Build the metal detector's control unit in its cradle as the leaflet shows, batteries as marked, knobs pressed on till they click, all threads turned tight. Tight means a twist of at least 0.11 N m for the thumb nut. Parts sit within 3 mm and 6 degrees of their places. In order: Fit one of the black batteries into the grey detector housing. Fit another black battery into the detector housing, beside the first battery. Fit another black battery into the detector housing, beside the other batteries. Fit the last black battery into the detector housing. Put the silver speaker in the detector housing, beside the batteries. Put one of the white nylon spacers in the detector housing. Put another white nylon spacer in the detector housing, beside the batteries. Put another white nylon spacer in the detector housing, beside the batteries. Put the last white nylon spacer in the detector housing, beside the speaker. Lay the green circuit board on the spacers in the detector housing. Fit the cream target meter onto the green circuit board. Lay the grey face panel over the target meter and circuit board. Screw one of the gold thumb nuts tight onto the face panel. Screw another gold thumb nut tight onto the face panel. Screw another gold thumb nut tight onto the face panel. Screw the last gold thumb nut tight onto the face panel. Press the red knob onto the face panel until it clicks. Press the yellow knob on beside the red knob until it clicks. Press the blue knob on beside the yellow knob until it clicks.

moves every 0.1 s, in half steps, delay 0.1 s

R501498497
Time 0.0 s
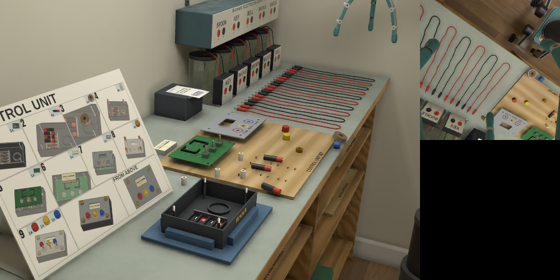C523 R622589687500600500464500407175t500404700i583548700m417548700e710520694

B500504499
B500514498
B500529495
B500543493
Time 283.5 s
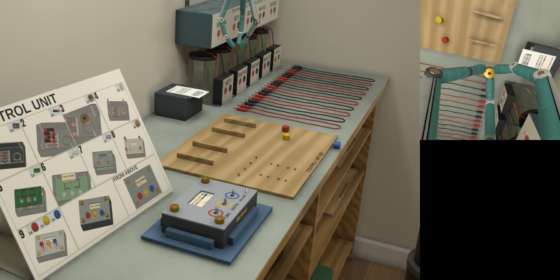C523 R524597659500600501423500564013t500486698i510507698m489507698e613534649

R502532325497446499500t500509497i490493496m510494496
R503534326497448499500
R501536327500448500500
R502536329500448500500m509493496
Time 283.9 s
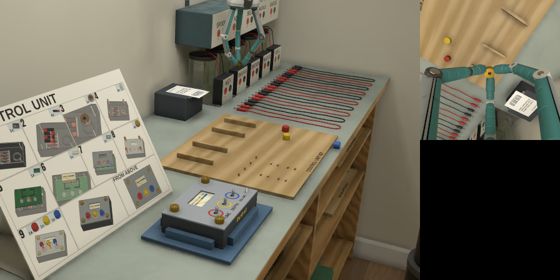C523 R524602631500600500408500539012t500487698i510507698m490507698e611537649

R501540327500446500500e449520474
R502540329497446499500e442520469
R500542330497448499500
R503546331497448499500
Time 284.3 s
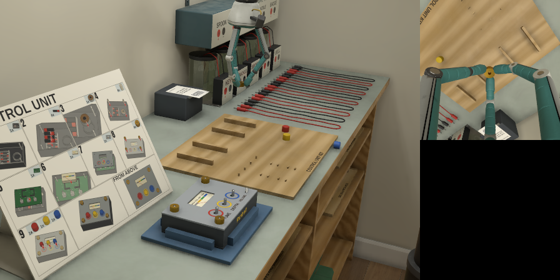C523 R524608604500600501400500510012t500487698i510507698m490507698e602541644

R501548332500448500500
R501550332500448500500
R501550332498448501500
R501550332498448501500
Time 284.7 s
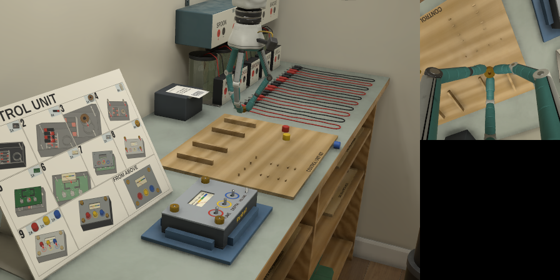C523 R524618574500600501403500477012t500487698i510507698m490506698e586546633

R502554334498448501500
R503554335500448500500
R501556336500450500500
R502556343500452500500
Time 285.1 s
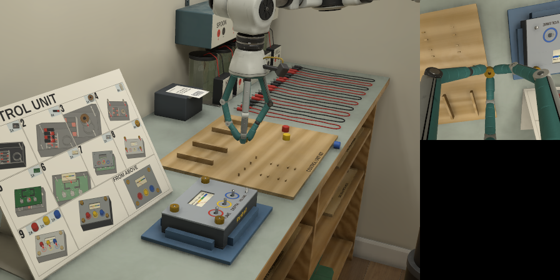C523 R524625551500600500412500453012t500487698i510507698m490506698e576550622

R502548365498458501500
R502536396498468501500
R502522436498480501500
hold
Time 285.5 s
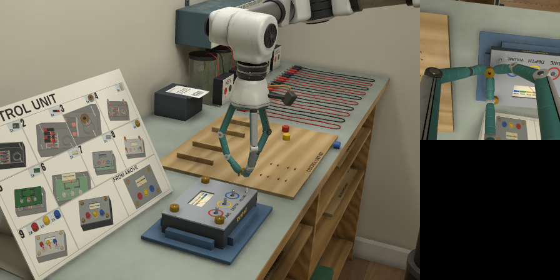C523 R524634528501600500425500433012t500487698i510507698m490506698e566555606

R501502488
hold
hold
hold
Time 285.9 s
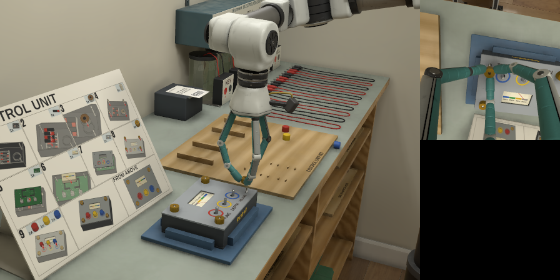C523 R524635524500600500428500430012t500487698i510507698m490506698e564556603

hold
R499500498
hold
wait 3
R504502498
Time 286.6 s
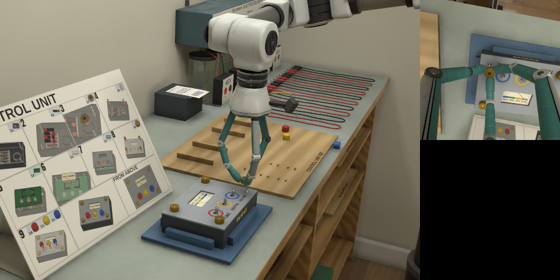C523 R523635524500600500428500430012t500487698i510507698m490506698e564556603

R505506497
R509508496
R508508494
R506510495
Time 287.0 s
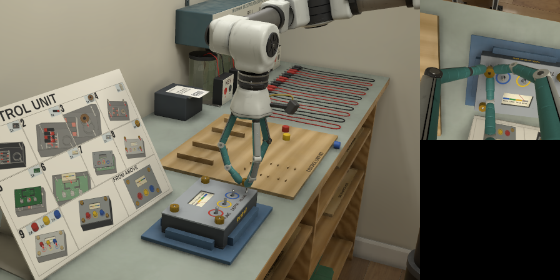C523 R524636524500600500428500430012t500487698i510507698m490506698e565557603

R504510496
R503512496
R503512496
R501512497i491493496m508492496
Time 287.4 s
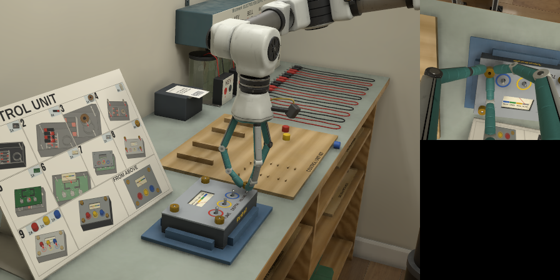C523 R525638524500600500428500430012t500487698i510507698m490506698e565558603

R501510497
R501506497
hold
R501500497
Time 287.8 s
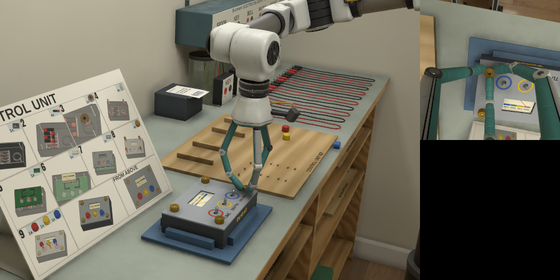C523 R525640524500600500428500430012t500487698i510506698m489506698e565559603

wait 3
R502500499501550502500t500511497i490492496m511493496
R502500499501600502500t500512496i489491495m512492495
R502500499500640500500i488491495m512492495
R502500499500654500500m512491495e513536498
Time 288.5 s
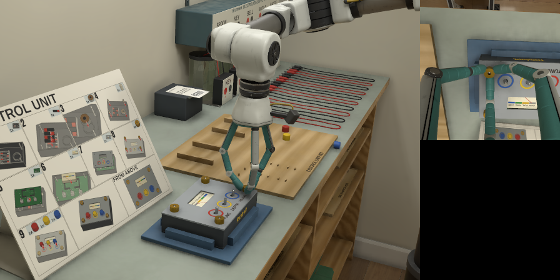C523 R525640524500600500416500446012t500487698i510506698m490506698e565559603

R502500499500660500500
R502500499500662500500m512490495
R503500496500662500500
R503500496500662500500
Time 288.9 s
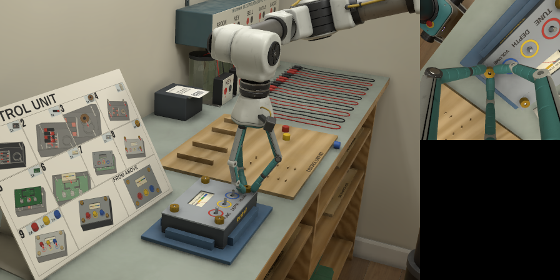C523 R525640524500600500405500530012t500487698i510506698m490507698e567565602

R503500496500662500500e514540493
R503500496500660500500
R503500496500660500500
R503500496500662500500
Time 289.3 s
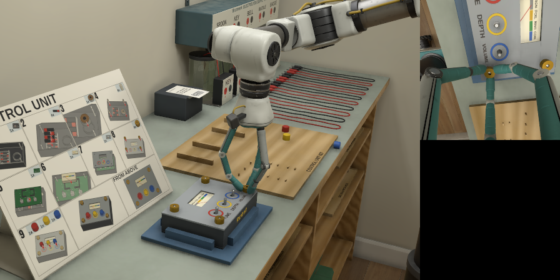C523 R525640524500600500464500593012t500487698i510506698m490507698e569571601

R502500495500662500500e517548485
R502500495500662500500
R500500496500662500500e513534487
R500500496500662500500e509522491
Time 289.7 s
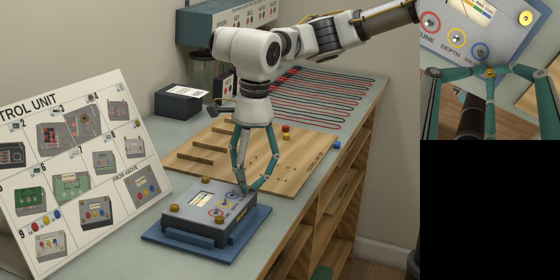C523 R525640524500600500550500587012t500487698i510506698m490507698e572578599

R500500496502662499500i487492495m510490495e503506496
R501500497502660499500e503508496
R501500497502660499500e500498500
R501500497500662500500
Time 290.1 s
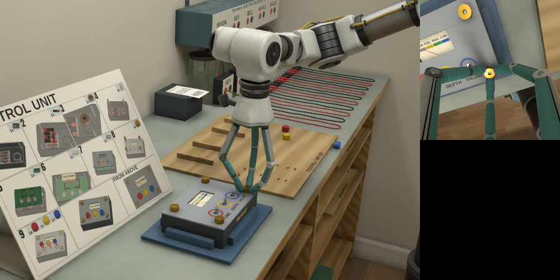C523 R525640524500600500599500515012t500487698i510506698m490506698e573580598

R501500497501662502500e501500502
R501500497501662502500e501502502
R499500498500662500500e497494504
R499500498500662500500
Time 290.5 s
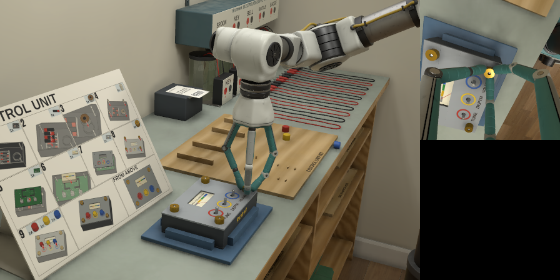C523 R525640524500600500574500432012t500487698i510506698m489506698e573581598

R499500498500662500500
R501500497500654500500
R502500499500612500500
hold
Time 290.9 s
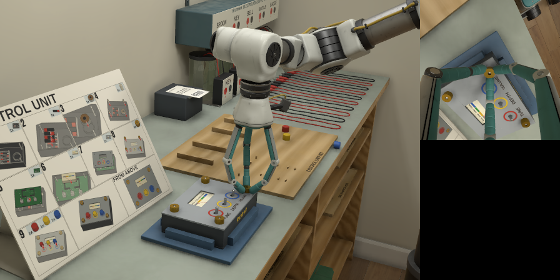C523 R525640524500600500494500400012t500487698i510507698m489506698e574584597

hold
R502500499502508499500
Ri489490495m512490494
hold
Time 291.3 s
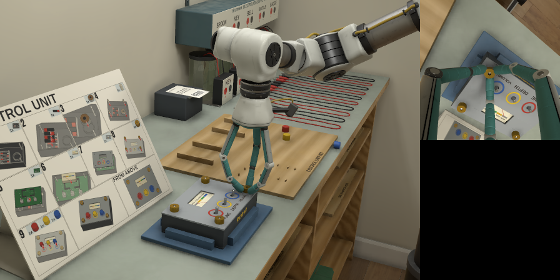C523 R525640524500600500467500406012t500487698i509507698m489506698e575586595

R502500499500500500500
R502498499500472500500t500506498i494495498m506495498
R502496499500426500500t500501500i499500500m500500501
R502496499500380500500t500499500i501500500m499500500
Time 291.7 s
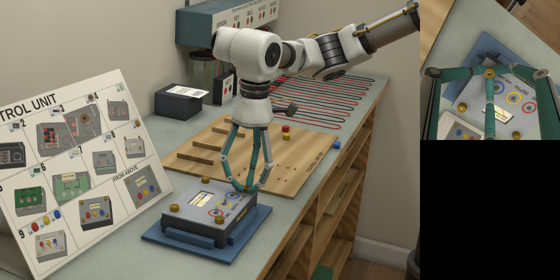C523 R525640524500600500469500405012t500487698i509507698m489506698e575586595

R501498497500354500500t500498500i502500500m499501500
R501498497500344500500t500498500i502500500
R501498497500340500500
R501498497500340500500
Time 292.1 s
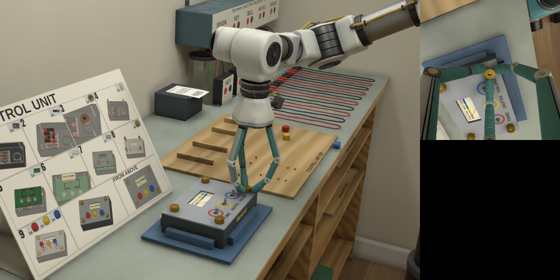C523 R525640524500600500539500408017t500485698i511508699m487507699e572579599

R501498497500338500500i501500500m499501500
R501498497500338500500t500499500i503501500
R501498497500338500500
R501498497500340500500t500498500m499501500
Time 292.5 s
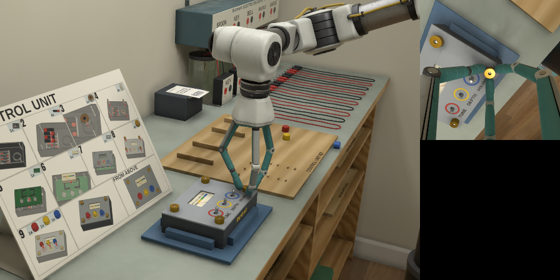C523 R525640524500600500596500472019t500484698i513509699m486508699e569571601

R501498497500340500500t500498501i502500501m498501501
R501498497500340500500e489468505
R501498497500338500500t500499501
R501498497500338500500
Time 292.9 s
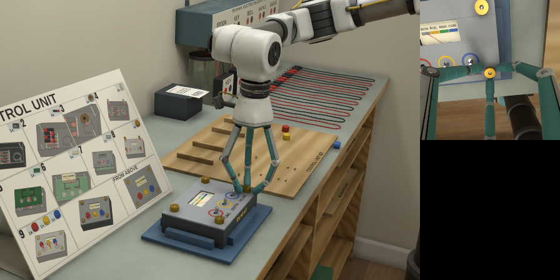C523 R525640524500600500582500557024t500482699i516510700m484509700e567565602

R501498497500338500500
R501500497500340500500
R501500497500340500500
R501500497500340500500
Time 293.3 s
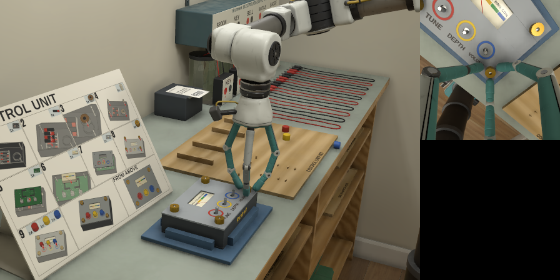C523 R525640524500600500495500600025t500481700i516510700m484509700e565559603

R502498499500338500500
R501498497500338500500
R501498497500338500500
R501498497500340500500
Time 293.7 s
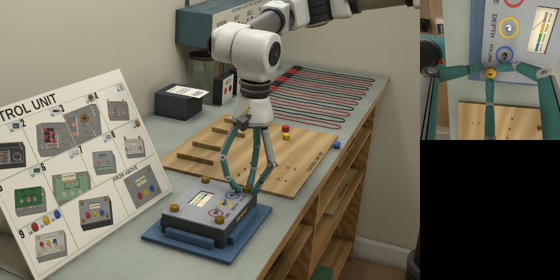C523 R525640524500600500426500567024t500481700i516510700m484509700e564555603

R501500497500340500500
R501498497500340500500t500505500i495497500m505498500
R501500497500338500500
R501498497502364499500t500505500i495497500m505497500
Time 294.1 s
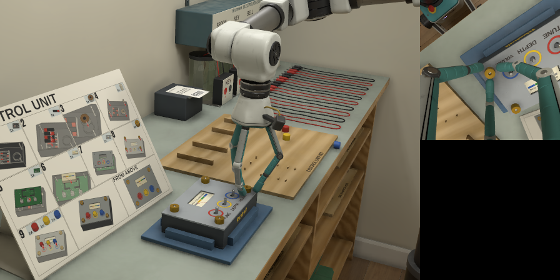C523 R525640524500600500401500485022t500483700i515509700m485508700e563552603

R501498497500412500500t500505500i495497500m501500500
Rt500501499i499498499m502500499
Rt500507497i492494496m509495496
Rt500513495i486489493m517490493
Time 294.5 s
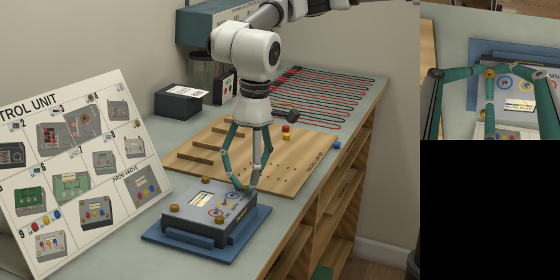C523 R525640524500600500426500432015t500486700i510508700m487507700e563549603

Rt500512496m516491494
R501498497502508499500m515491494
R501498497502550499500
R501498497500598500500t500512496i486489494m514490494e505520502
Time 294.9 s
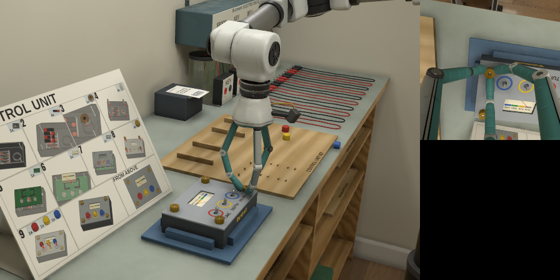C523 R525640524500600500427500432012t500488699i510507699m489507699e563549603

R501498497500636500500m514489494
R504498498501652502500t500513496i485490494m514488494
R504498498501658502500t500513495i484490493
R503498496500660500500t500514495i482489492m515487493
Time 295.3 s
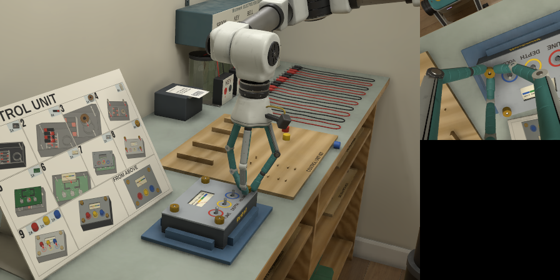C523 R525640524500600500401500487012t500488699i510506699m490507699e563552603

R501498497500662500500t500516494i480488491m517485492
R501498497500662500500i480487491m518485491
R501498497500662500500
R501498497500660500500m517484491
